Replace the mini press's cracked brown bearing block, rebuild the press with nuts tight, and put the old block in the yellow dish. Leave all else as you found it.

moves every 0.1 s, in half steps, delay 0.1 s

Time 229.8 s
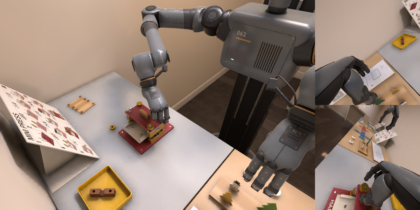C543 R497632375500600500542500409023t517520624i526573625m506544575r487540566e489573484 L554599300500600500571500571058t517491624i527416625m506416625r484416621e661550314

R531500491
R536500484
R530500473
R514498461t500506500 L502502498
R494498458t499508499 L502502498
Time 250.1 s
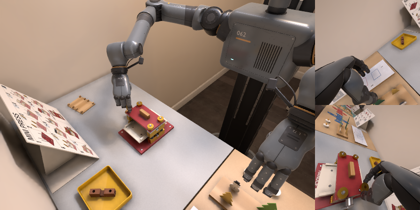C543 R463629389500600500508500400010t516527624i525563624m506545565r487542558e493566493 L554599300500600500571500571058t517491624i527416625m506416625r484416621e661549314

R500510502
R500512502
R502512500
R502508500
hold
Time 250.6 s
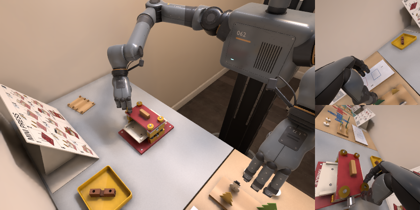C543 R463632389500600500508500400010t516527624i525563624m506545565r487542558e493568493 L554599300500600500571500571058t517491624i527416625m506416625r484416621e661549314

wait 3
Rt502505499i500495499
Rt501502500i500498500
Rt500499500i500501500
Rt500499500
Rt500498500i500502500
Rt500498500i500502500
Rt500494500i500506500m500500502r500499501
Rt501494500i501507500m500499505r500499505
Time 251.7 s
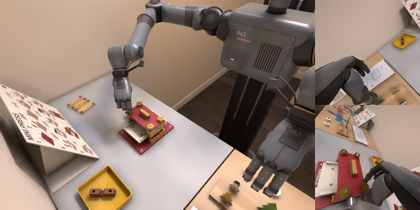C543 R463632389500600500508500400016t516523624i525567625m506545565r487542558e493567493 L554599300500600500571500571058t517491624i527416625m506416625r484416621e661549314

Rt501496500m500500506r500499505
Rm500500506r500499506
Rm500500505r500499504
Ri500501500r500500503
Rr500500502
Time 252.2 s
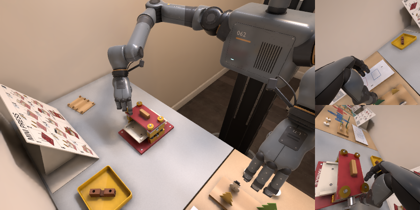C543 R463632389500600500508500400023t517519624i526572625m506544574r487540565e493567493 L554599300500600500571500571058t517491624i527416625m506416625r484416621e661549314

R503502493
R508504485
R521504481e494500489
R529500477
R526498468498500500500
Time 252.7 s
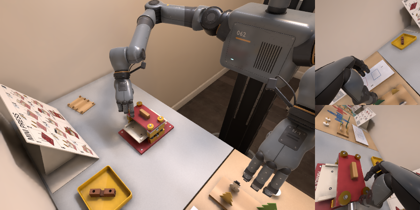C543 R467632386500600501508501400027t516515624i526573625m506544574r487540567e492568492 L554599300500600500571500571058t517491624i527416625m506416625r484416621e661549314

R512498460t501506499 L504500499
R490500461t500509499
R471500468t499509499
R458500490t496506499
R459502512t496502499
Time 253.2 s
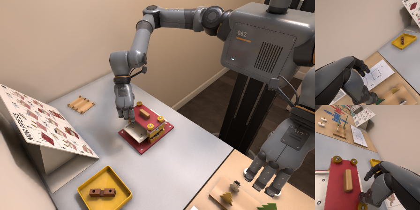C543 R464632378500600500508500400019t518523623i526573625m506544574r487540567e489573485 L555599300500600500571500571058t517491624i527416625m506416625r484416621e662549315

R474500532t497500500 L496498503
R492500542t498497500
R514500536t499494501
R528502528t501492501
R540502510t504493502
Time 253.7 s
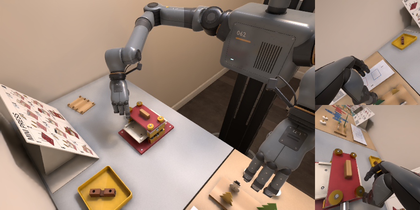C543 R462632386500600499508499400022t511521623i526573625m506544574r487540567e492569491 L554599300500600500571500571058t517491624i527416625m506416625r484416621e661549314

R543500490t506497501
R532500469t507501501 L504500499
R516500457 L504502497
R492500459t503507500
R473500470t500509499
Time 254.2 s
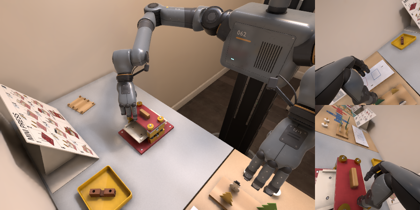C543 R468633380501600500508500400028t522514624i526573625m506544574r487540567e490572488 L555599300500600500571500570058t517491624i527416625m506416625r484416621e661549314

R460500490t497509499
R459502512t495504499
R472502532t494500500 L496500503
R488502542t494496500
R510502539t496492501
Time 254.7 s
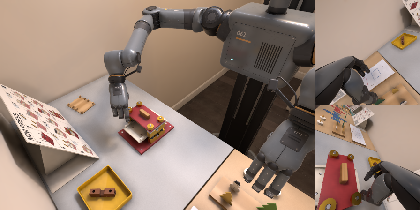C543 R460632382500600499508499400013t516530622i526573625m506544574r487540567e490572488 L555599299500600500571500571058t517491624i527416625m506416625r484416621e661549314

R529502532t499489502 L500498502
R542502512t503488502
R545500489t506493501
R530498469t506498500 L504498499
R512498458t505503500e485514470 L504500497
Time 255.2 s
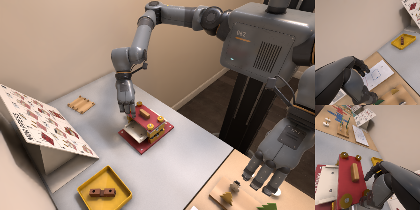C543 R468632384500600500508500400031t516512624i526573625m506544574r487540567e492570491 L554599300500600500571500570058t517491624i527416625m506416625r484416621e661549314

R490502461t503506500
R473500470t500510500
R462500490t496510499
R457500508t495508499
R468502531t493502500 L494500501
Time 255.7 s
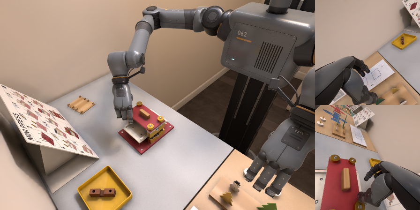C543 R463632378500600500508499400018t521524623i526573625m506544574r487540567e489573485 L555599299500600500571500571058t517491624i527416625m506416625r484416621e662549315

R486504543t493498500
R510504541t494493501
R529502534t497489502 L501498504
R541502514t502488502 L502498502
R545500491t506492501
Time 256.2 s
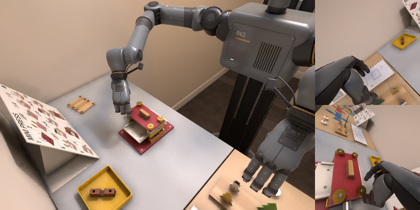C543 R464633387500600500508500400025t509517623i526573625m506544574r487540567e492569492 L554599300500600500571500570058t517491624i527416625m506416625r484416621e661549314

R532500471t508498501
R514500457t507503500 L504502497
R492500459t505507500 L501502496
R473500468t501511499
R462500490t497511499
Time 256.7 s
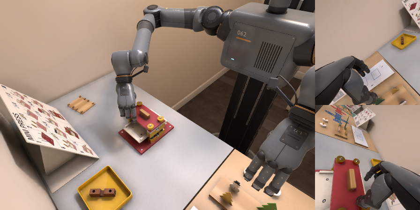C543 R467633379501600500508500400030t526512624i526573625m506544574r487540567e490573486 L555599300500600500571500571058t517491624i527416625m506416625r484416621e661549315

R455500509t492511499
R466502529
R486504543t494499500 L497500505
R510502541t495495501
R526502537t497490502 L501498504
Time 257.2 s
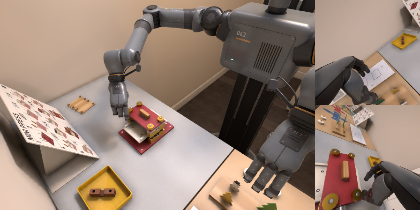C543 R461632384500600499508499400012t513530622i526573625m506544574r487540567e491571489 L554599300500600500571500571058t517491624i527416625m506416625r484416621e661549314

R521502529t501488502 L500498502
R509502523t506490502
R500498512t506495501
Rt503500500 L502500498
R500500498
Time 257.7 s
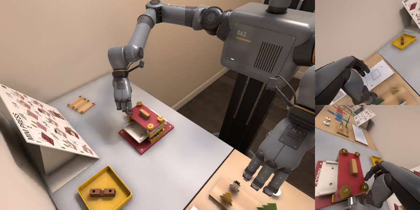C543 R463633389500600499508499400025t517517624i526573625m506544574r487540567e493568493 L554599300500600500571500570058t517491624i527416625m506416625r484416621e661549314

L502500500
Rt500501500
R505500495t500501500
R510502488 L500500500
R524502482
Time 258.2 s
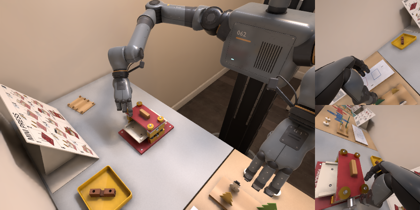C543 R464633388500600500508500400023t517519624i526573625m506544574r487540567e493569493 L555599300500600500571500571058t517491624i527416625m506416625r484416621e661549314

R533502479
R528500468e489504483 L498500500
R510498458t501505499e485516470 L502500500
R488498459t500507499
R469500470
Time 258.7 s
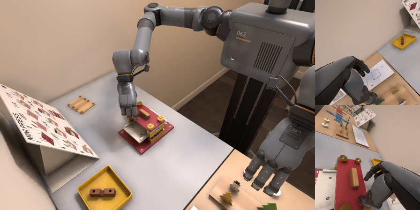C543 R468633380501600500508500400024t520518624i526573625m506544574r487540567e490572488 L555599300500600500571500571058t517491624i527416625m506416625r484416621e661549315

R458500490t497505499
R459502512t496501500 L496500501
R474500530t498499500
R492500540t499497501
R514500538t500494501
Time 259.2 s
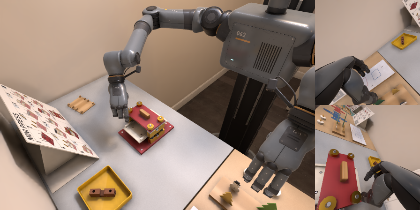C543 R460633383500600499508499400017t515525622i526573625m506544574r487540567e490572488 L554599300500600500571500571058t517491624i527416625m506416625r484416621e661549314

R527500530t502493501
R520500525t504494501
R507500519t506497501
R498498510t502500500
Rt500502500
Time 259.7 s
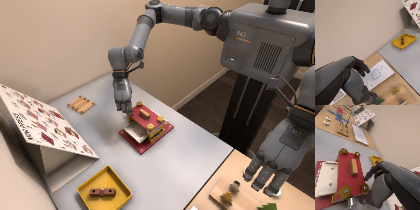C543 R463633389500600499508499400025t518517624i526573625m506544574r487540567e493568493 L555599300500600500571500571058t517491624i527416625m506416625r484416621e661549314

hold
hold
Rt500503500i500498500
Rt500505500i500496500
Rt500505500i500496500
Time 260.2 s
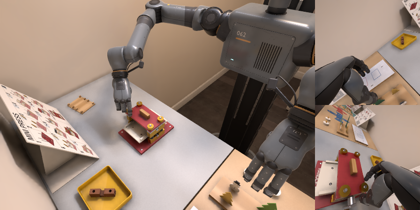C543 R463633389500600500508500400020t517521624i526571625m506544574r487540567e493568493 L555599300500600500571500571058t517491624i527416625m506416625r484416621e661549314

Rt500505500i500496500
Rt500505500i500496500
Rt500504500i500496500
Rt500499500i500496500 L500500502
R500500500i500496500
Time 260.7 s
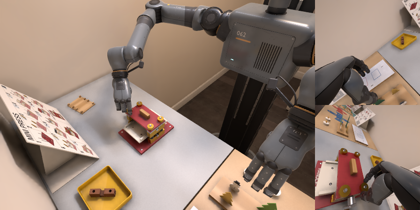C543 R463633389500600500508500400012t517526624i525565625m506544574r487540567e493568493 L555599300500600500571500571058t517491624i527416625m506416625r484416621e661549314

Ri500496500
hold
Rt500513497i499490497m500500499r500500499
Rt502525492i498479491m500500497r500500497
Rt504533487i498471485
Rt504531488m500500497r500500497
R498500500500504500500t505531488i497471485m500500497r500500497
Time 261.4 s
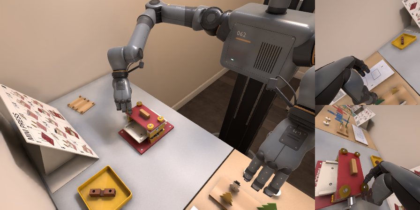C543 R463633389500600500508499400008t515528623i525561624m506544572r487540564e493568493 L555599300500600500571500571058t517491624i527416625m506416625r484416621e661549314

R498500502500528500500t507530488m500500497r500500497
R497500505500552500500m500500497r500500497
R497500505500564500500
R499498504500566500500t509530489m500500497r500501497
R499498504498568502500
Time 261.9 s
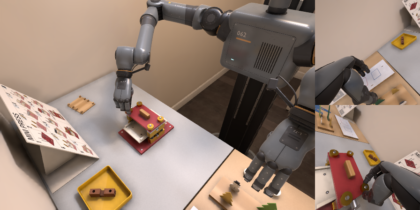C543 R463633389501600500470500405007t512529622i525561624m506544567r487540560e495565497 L555599300500600500571500571058t517491624i527416625m506416625r484416621e661549314

R499498504498568502500t511530489m500500497r500501498
R499498504500568500500
R499498504500568500500
R501498504500568500500t513529488m500501499r500501499
R501498504500568500500e483536466
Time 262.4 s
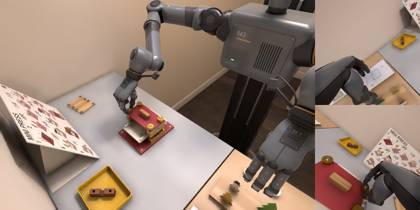C543 R463633390500600500420500440006t510530622i525561624m506544564r487542557e494573494 L555599300500600500571500571058t517491624i527416625m506416625r484416621e661549314

R501498504500568500500
R503498506500568502500
R503498506500568502500t517529488
R503498506500566500500
R503496506502542500500
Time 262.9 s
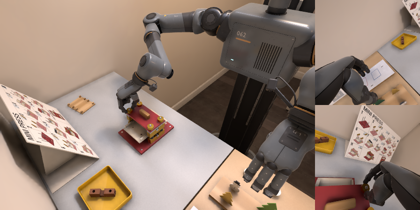C543 R463633390499600499400499497006t508531622i525561624m506545563r486542556e489584482 L554599300500600500571500571058t517491624i527416625m506416625r484416621e661549314

R503496506502516500500t520529489
Ri498471485
R504498489 L503502495
R504498485 L505502493
hold
